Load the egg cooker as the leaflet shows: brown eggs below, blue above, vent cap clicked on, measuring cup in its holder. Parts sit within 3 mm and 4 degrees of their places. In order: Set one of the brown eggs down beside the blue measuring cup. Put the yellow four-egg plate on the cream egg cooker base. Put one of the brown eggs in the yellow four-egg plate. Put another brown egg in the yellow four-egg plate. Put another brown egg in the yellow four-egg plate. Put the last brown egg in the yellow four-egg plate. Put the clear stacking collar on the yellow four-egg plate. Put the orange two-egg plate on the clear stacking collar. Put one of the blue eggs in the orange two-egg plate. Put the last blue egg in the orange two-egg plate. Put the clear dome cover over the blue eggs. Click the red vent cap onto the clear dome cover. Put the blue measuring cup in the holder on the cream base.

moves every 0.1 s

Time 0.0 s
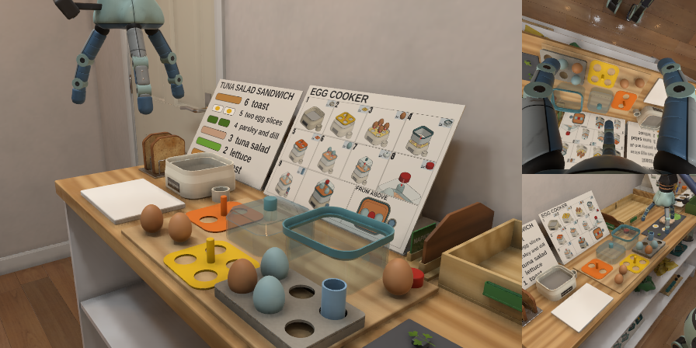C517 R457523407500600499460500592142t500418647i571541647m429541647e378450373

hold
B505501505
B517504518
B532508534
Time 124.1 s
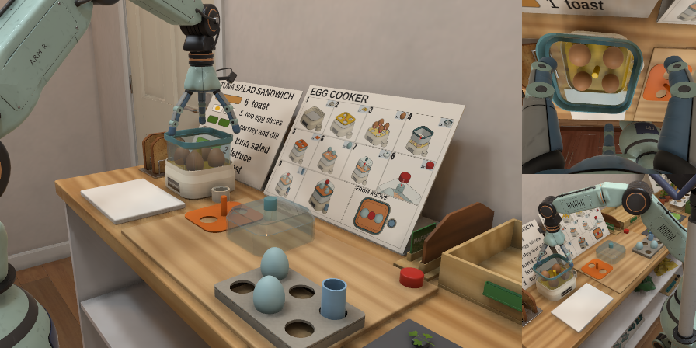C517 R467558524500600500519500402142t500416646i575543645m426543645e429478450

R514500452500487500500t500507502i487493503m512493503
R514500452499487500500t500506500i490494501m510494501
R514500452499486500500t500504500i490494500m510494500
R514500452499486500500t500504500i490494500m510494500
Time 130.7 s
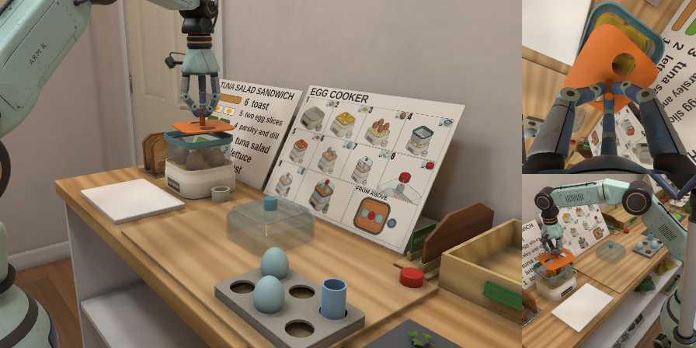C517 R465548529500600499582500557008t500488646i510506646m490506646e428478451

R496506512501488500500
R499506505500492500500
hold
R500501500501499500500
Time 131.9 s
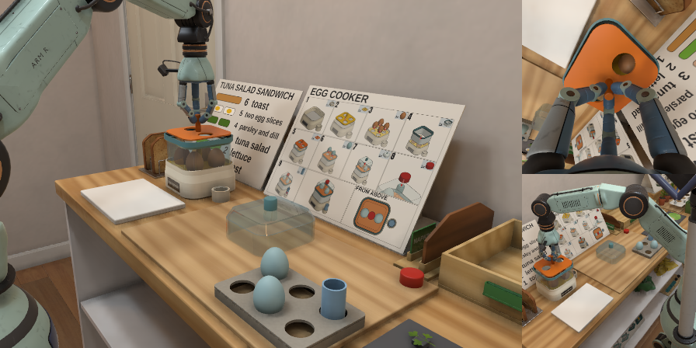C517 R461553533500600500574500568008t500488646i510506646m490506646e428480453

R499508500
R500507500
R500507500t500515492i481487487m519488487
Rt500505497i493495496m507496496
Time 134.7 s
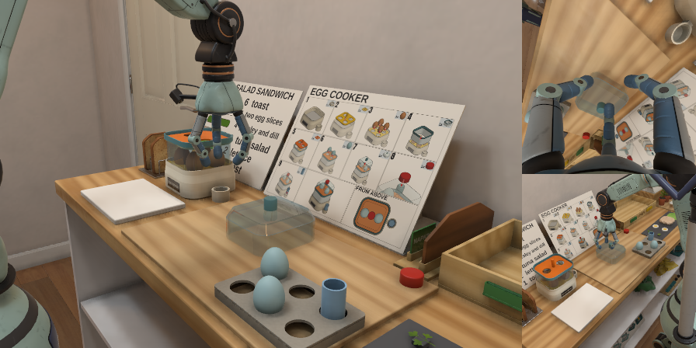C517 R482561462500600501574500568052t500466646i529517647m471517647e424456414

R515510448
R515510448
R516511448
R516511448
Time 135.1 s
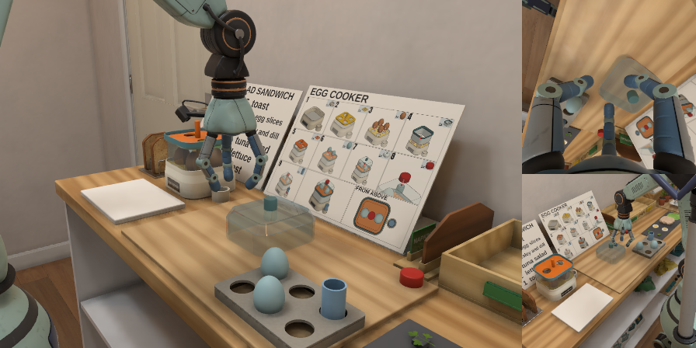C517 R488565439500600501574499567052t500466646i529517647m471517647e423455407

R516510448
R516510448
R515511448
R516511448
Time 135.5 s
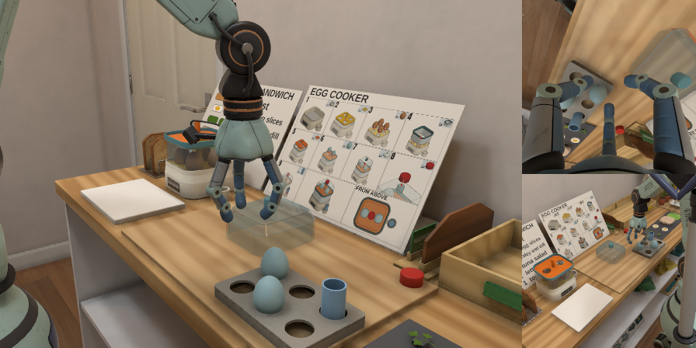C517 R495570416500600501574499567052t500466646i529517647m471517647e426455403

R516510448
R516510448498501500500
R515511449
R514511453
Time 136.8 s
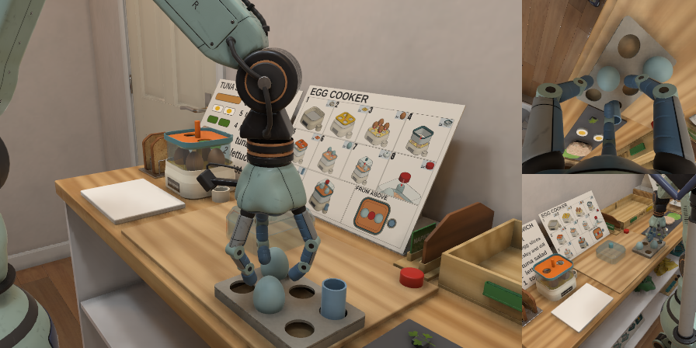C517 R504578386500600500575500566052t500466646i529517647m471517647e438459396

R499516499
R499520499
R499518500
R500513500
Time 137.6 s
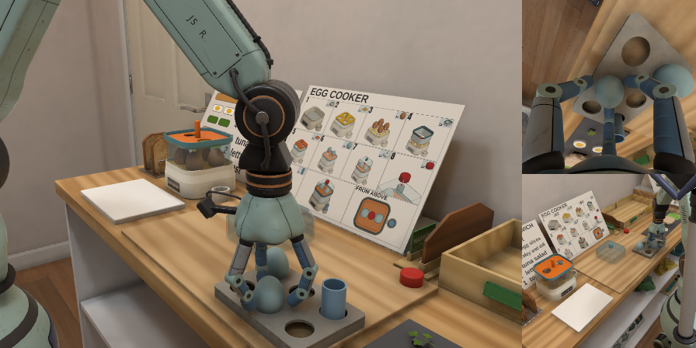C517 R503587386500600500575500566052t500466646i529517647m471517647e444462395

hold
Rt500504500i495497500m504497500
Rt500504500i495497500m504498500
Rt500504500i499500499m505498500
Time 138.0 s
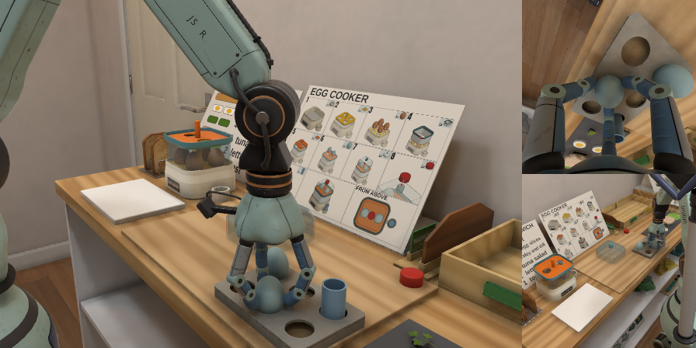C517 R503587386500600500575500567042t500471646i525514647m475514647e444462395

Rt500502500i500500499m500500499
Rt500502499i494497498m505497498
Rt500505498i489494496m509495496
Rt500506498i488493496m510494497
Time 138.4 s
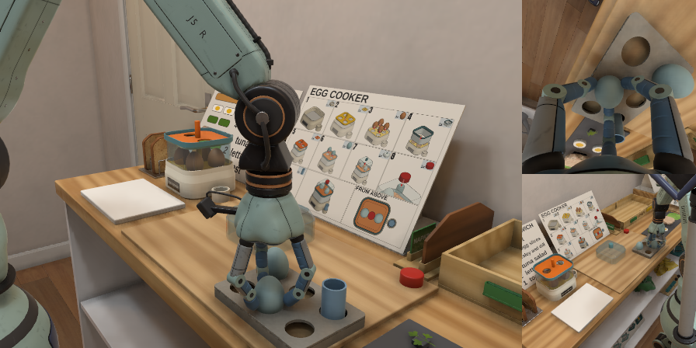C517 R503587386500600500575500566040t500472646i524514646m476514646e444462395

Rt500507497i488493496m510494496
Rt500508497i488493496m511494496
R500496500
R500489500
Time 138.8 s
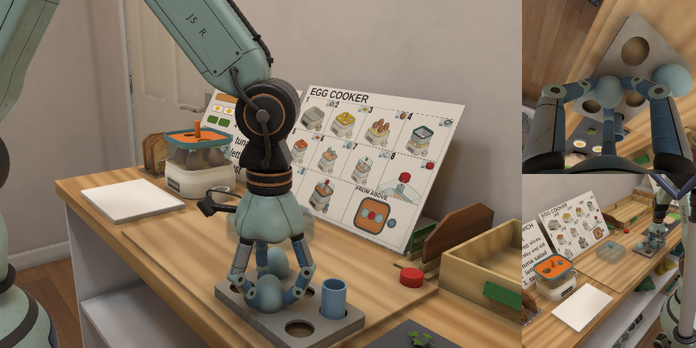C517 R503586386500600500575500567040t500472646i524514647m476513646e443462395

R499478504
R496467512
R492465524
R489471537
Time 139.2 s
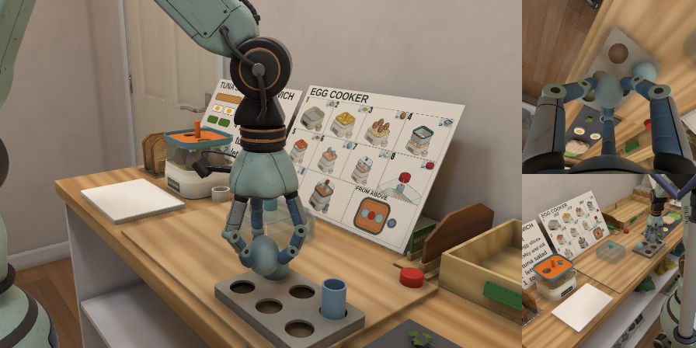C517 R501573393500600499575500566040t500472646i524514647m476513646e434457397

R486477545
R485484548
R485488550
R485489551
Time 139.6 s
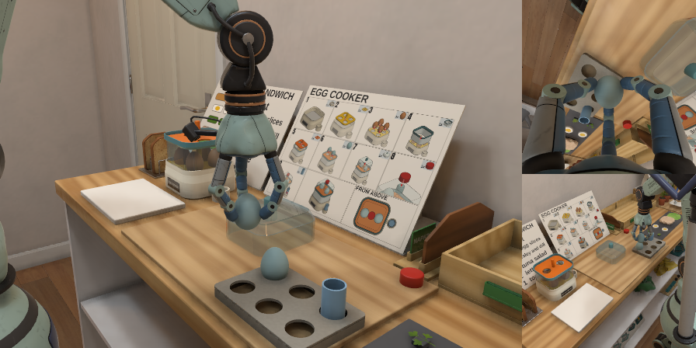C517 R494566414500600499575501566040t500472646i524514647m476513646e424454402

R485490550
R485490550
R485490550
R484490551
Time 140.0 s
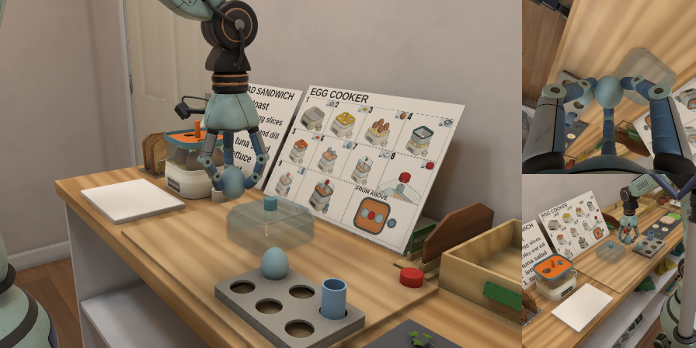C517 R488561436501600498575501566040t500472646i524514647m476513646e421454405

R484490550
R485490549
R485490550
R485490551
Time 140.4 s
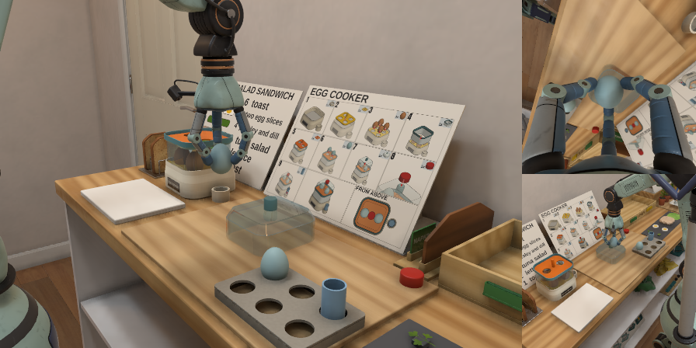C517 R481556458501600498575501566040t500472646i524514647m476513646e420454409

R485490551
R485490550502500501500
R484490550m512495496
R484490550
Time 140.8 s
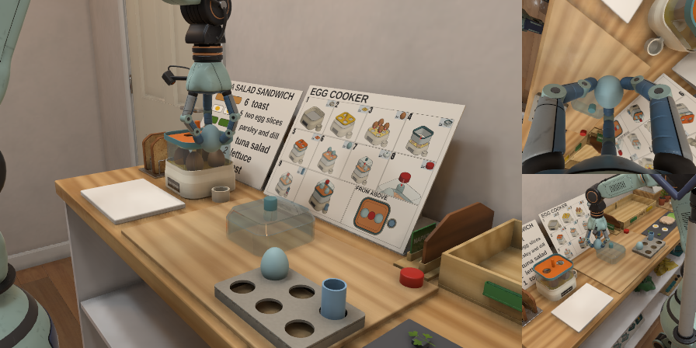C517 R474552479500600499575500566039t500472646i524514647m476513646e422457417

R485490550
R485491550
R485491549
R484490550
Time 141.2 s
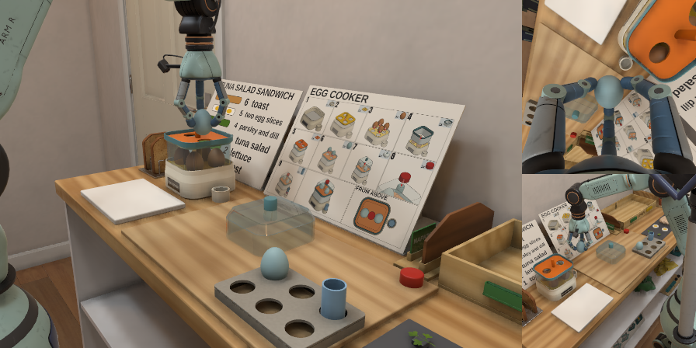C517 R468547501500600499575500566039t500472646i524513647m476514646e424462428

R484489550
R485490550
R485492549
R484494550
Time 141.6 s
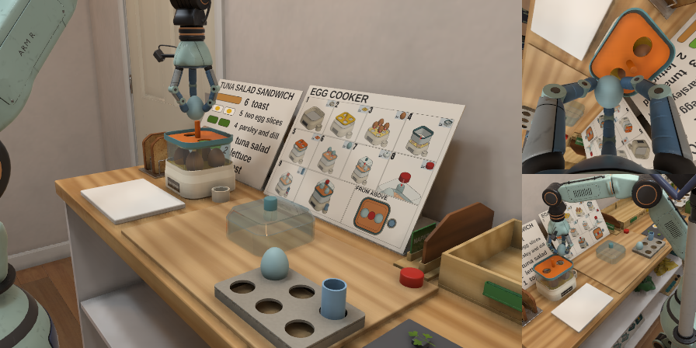C517 R461543523500600499575500566039t500472646i524513647m476514646e426471443

R485499547
R487506544
R490516533
R495527518
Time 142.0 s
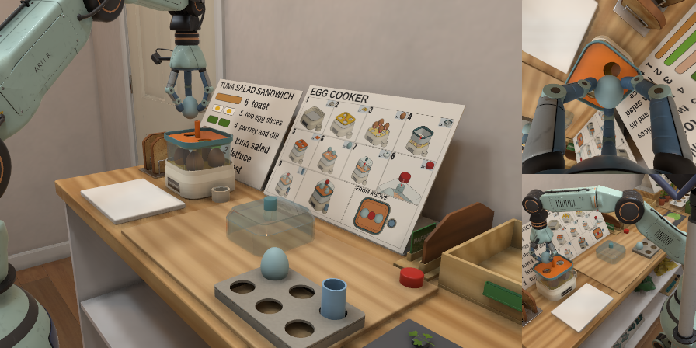C517 R456548540500600499575500566039t500472646i524513647m476514646e426484458

R498530507
R500524501
R500514500500499500500
hold
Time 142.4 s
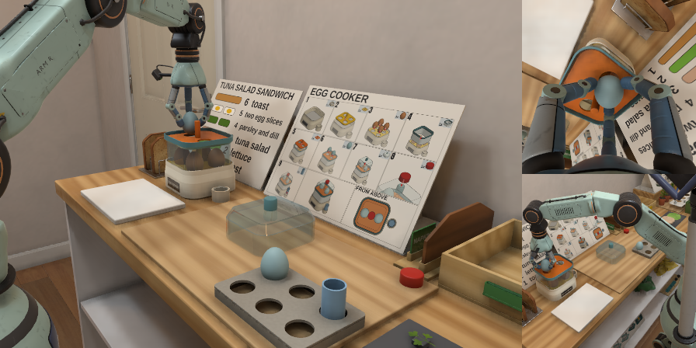C517 R455557541500600499574500567039t500472646i524513647m476514646e426487460

R500501500
hold
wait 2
R500504499
R499508498
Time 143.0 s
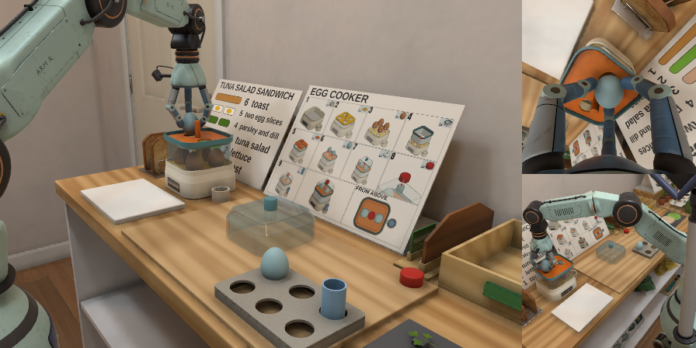C517 R455558541500600499574500567039t500472646i524513647m476514646e426486460

R499508499
R500507500t500506498i491495497m508496497
R500504500t500502499i497498499m503499499
Rt500499500i501500500m499500500
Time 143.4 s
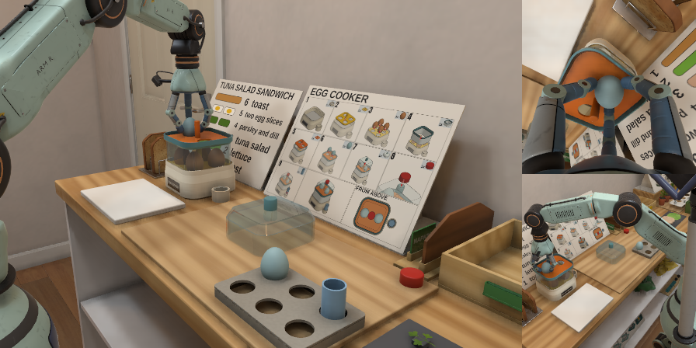C517 R455560540500600499574500567040t500472646i525514647m476514646e426486460

Rt500496500i502501500m497501500
Rt500496500i503501500m497501500
hold
Rt500499500
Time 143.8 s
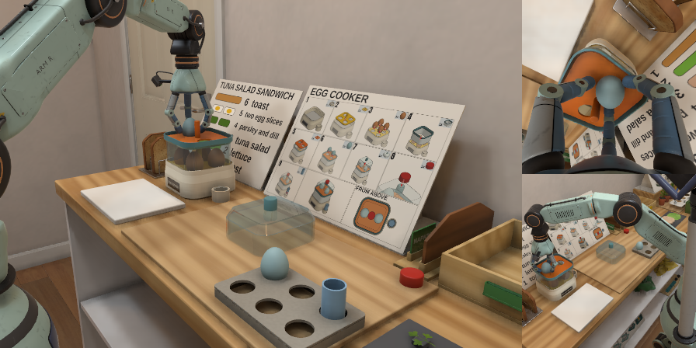C517 R455560540500600499574500567048t500468646i528515647m473516647e426486460

Ri501501499m499501500
Rm499501500
Rt500499501
Ri500501500
Rm499500500
hold
R500499500
R500493500
R500485499
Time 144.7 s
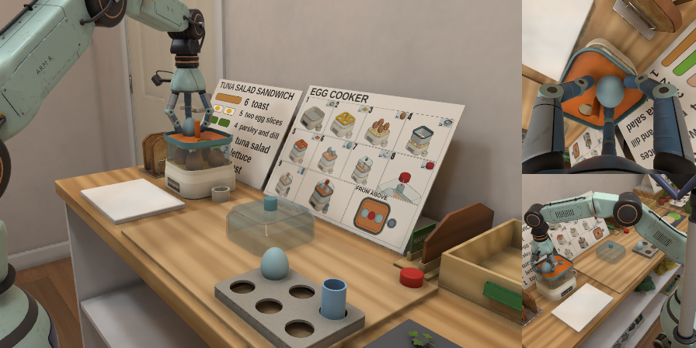C517 R455559540500600499574500567050t500467647i529517646m471516647e426486460

R502475495
R505471488500501500500t500499500i501500500m499501500
R510480474500502500500
R515492460500502500500
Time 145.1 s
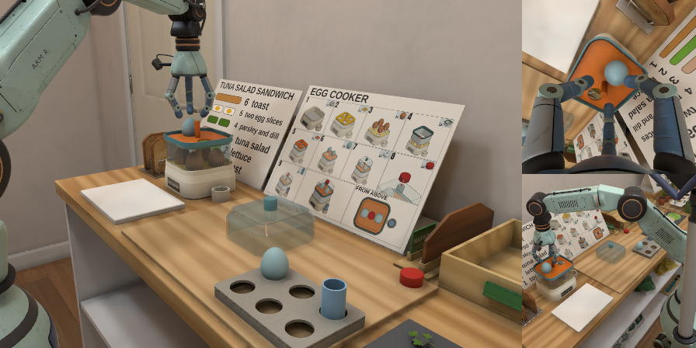C517 R458549534500600500575500566052t500466647i529517646m471517647e426480454

R518499452500503501500
R519503451
R519507452499502500500
R519510451499503499500
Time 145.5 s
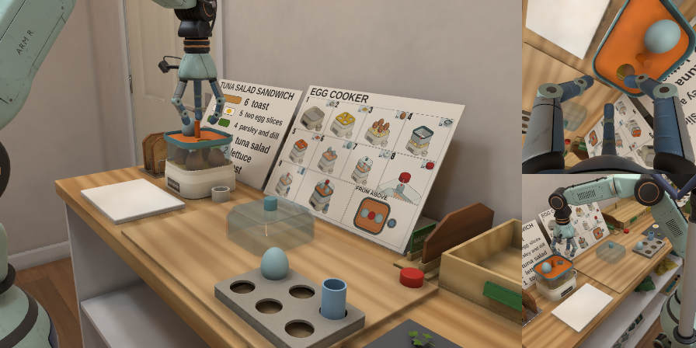C517 R466550513500600500577500563052t500466647i529517646m470517647e427468438

R519511451499503500500
R519511451500503500500
R519512451500503500500
R518512451499502500500
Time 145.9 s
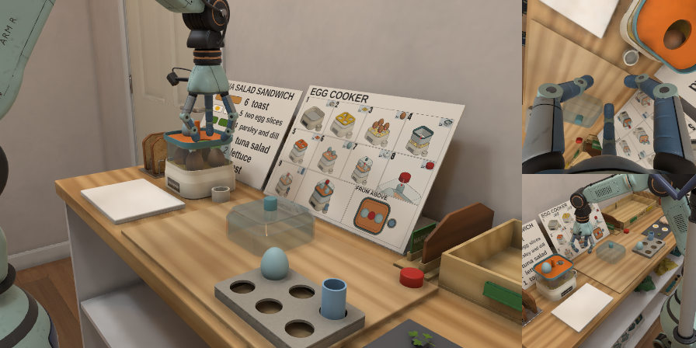C517 R474556492500600501580500560052t500466647i529517646m470517647e426461426

R518511452499502500500
R519511452499503499500
R519511452499503499500
R519512452499503500500
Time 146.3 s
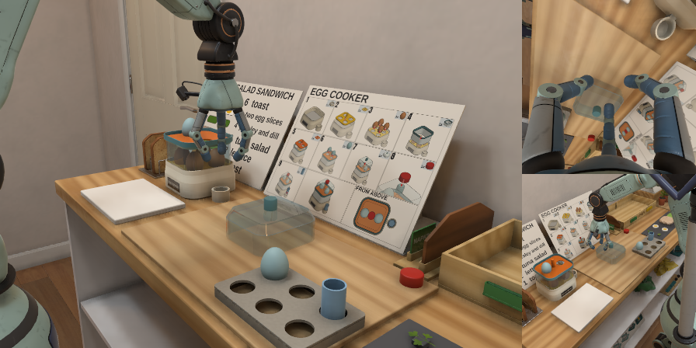C517 R482561470500600500582500557052t500466647i529517646m470517647e426458417

R518512452499502500500
R519512451499502499500
R519511451499503499500
R519511452499503500500
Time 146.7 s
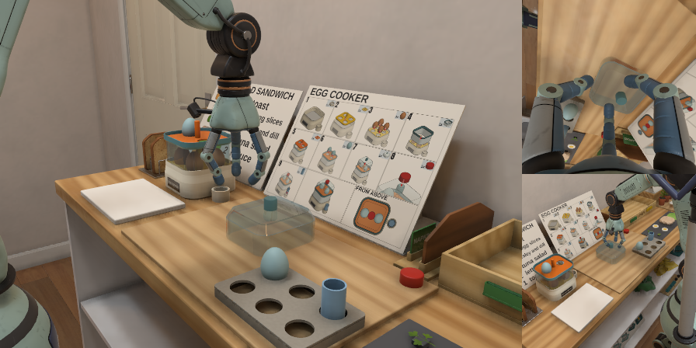C517 R490566449500600500585500553052t500466647i529517646m470517647e427457411

R519512452500503500500
R518512452
R519511452499502499500
R519512451499503499500
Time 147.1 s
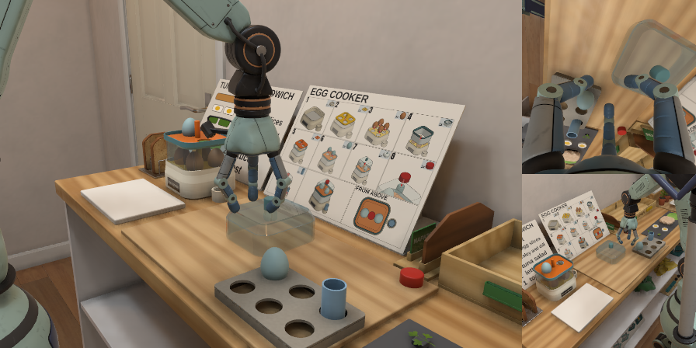C517 R498571428500600501586500550052t500466647i529517646m470517647e431458407

R518512453499503500500
R517512457499503500500
R512511469
R507509482
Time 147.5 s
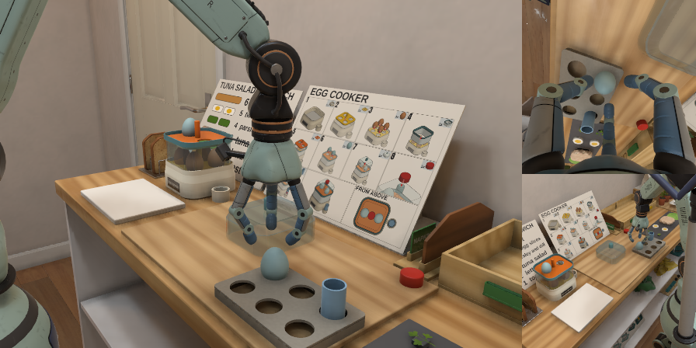C517 R505576410499600501588500547052t500466647i529517646m470517647e437460403

R503505492
hold
hold
hold
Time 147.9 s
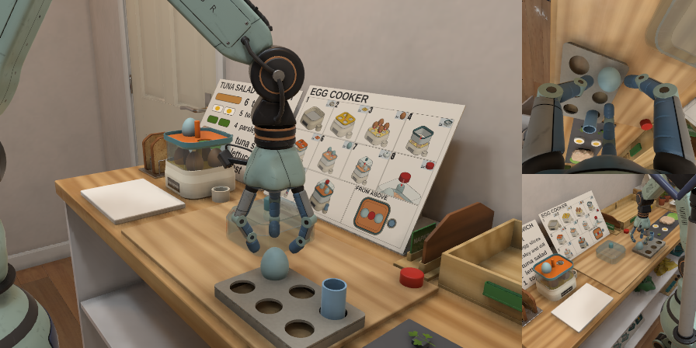C517 R506577408500600500588500547052t500466647i529517646m470517647e439460402

hold
R500505500
R500510500
R501516500500501500500
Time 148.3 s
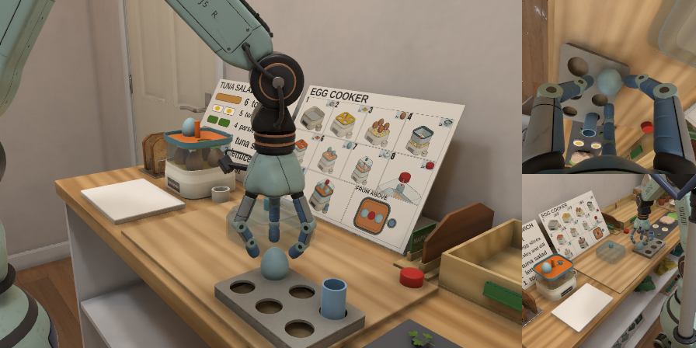C517 R506580408500600500588500547052t500466647i529517646m470517647e440461402

R501520500
R500518500
R500512500
R500506500
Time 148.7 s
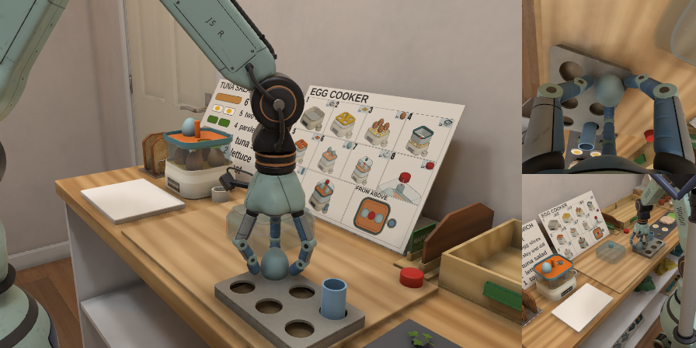C517 R506587408500600500589500546052t500466647i529517646m470517647e444463403

hold
hold
Rt500506500i496498500m504497500
hold
Rt500506500i496498500m504497500
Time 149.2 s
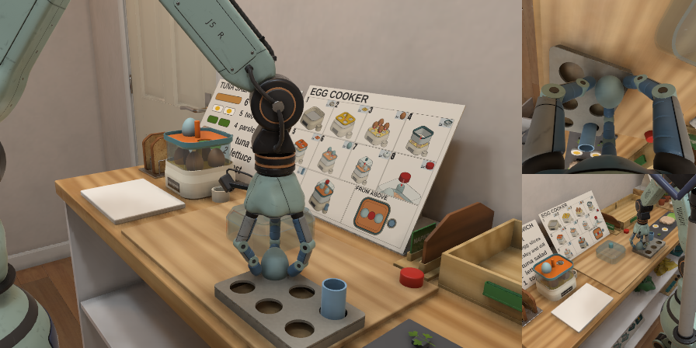C517 R506587408500600500589500546045t500470647i527515646m473515647e445464403

Rt500506500i496498500m505498500
Rt500501500i496498500m505498500
Rt500503499i498499499m502499499
Rt500506497i494496497m506496497
Rt500510496i490494495m510494495
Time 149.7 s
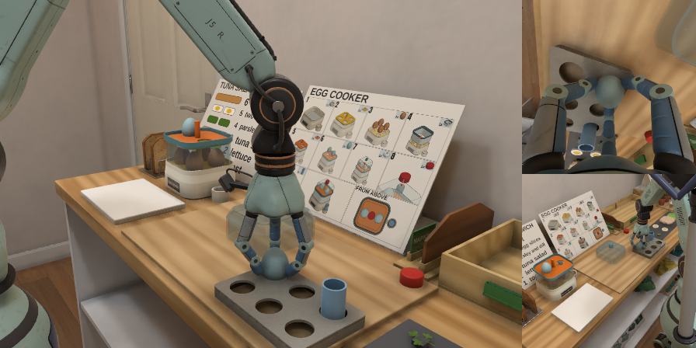C517 R506587408500600500589500546041t500473647i525514646m475514647e445464403

Rt500510496i489494495m511493495
Ri489494496
Rt500509497
Rm511494496
hold
R500498500
R500492500
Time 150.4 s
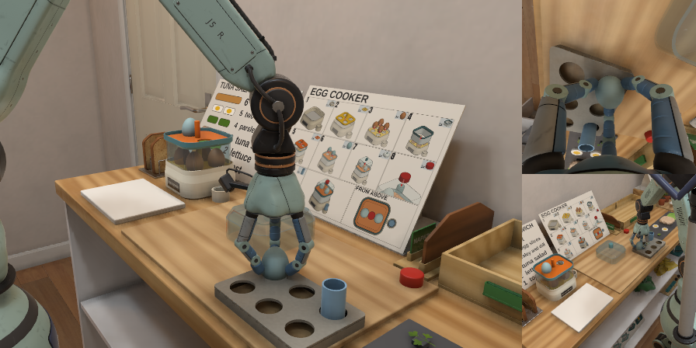C517 R506587408500600500589500546039t500474646i525514646m476514646e444463403

R499484502
R496473511
R493467523
R488471536
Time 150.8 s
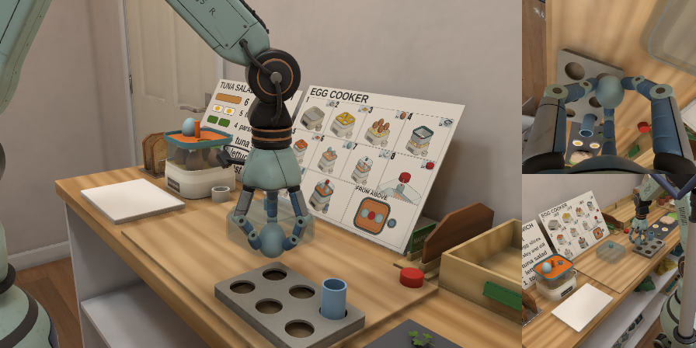C517 R504577413500600500589500546039t500474646i525514646m476514646e437460404

R485478546
R483483550
R483487551
R482488551
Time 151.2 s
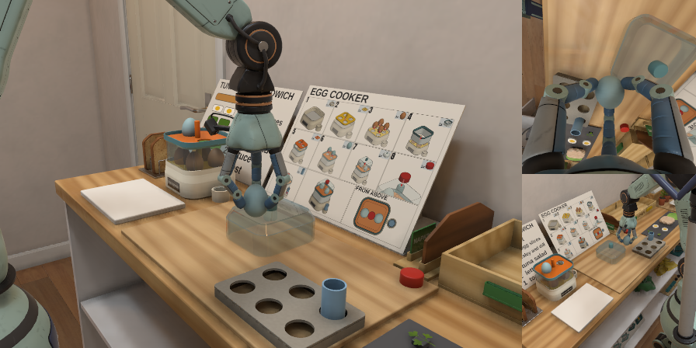C517 R497569433500600499589500546039t500474646i525514646m476514646e430457408

R483488551
R483489551
R482489553
R482489551
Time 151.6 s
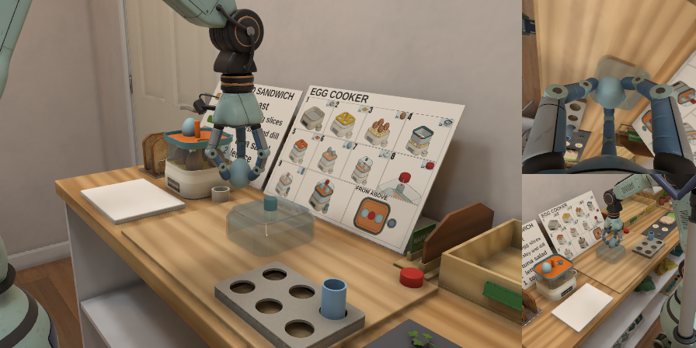C517 R490563456501600499589500546039t500474646i525514646m476514646e427458413

R483489551
R483489551
R483489551
R483489550
